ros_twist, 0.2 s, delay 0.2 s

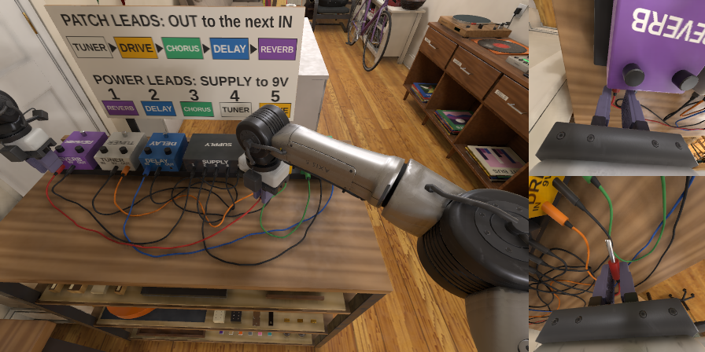R 565 99 96, 0 0 -100, -39 -92 0, 12. L 539 689 75, 3 -9 -100, 18 -98 10, 19. Base. Camera 237 19 514, 66 16 -73, 23 -97 0

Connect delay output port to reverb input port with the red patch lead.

right_twist: {linear: {x: 0.000, y: 0.000, z: 0.000}, angular: {x: 0.00, y: 0.00, z: 0.00}}
right_gripper: {position: 0.000}
left_twist: {linear: {x: -0.124, y: -0.147, z: 0.066}, angular: {x: 0.13, y: -0.02, z: -1.04}}
left_gripper: {position: 0.059}
cmd_vel: {linear: {x: 0.000, y: 0.000}, angular: {z: 0.00}}
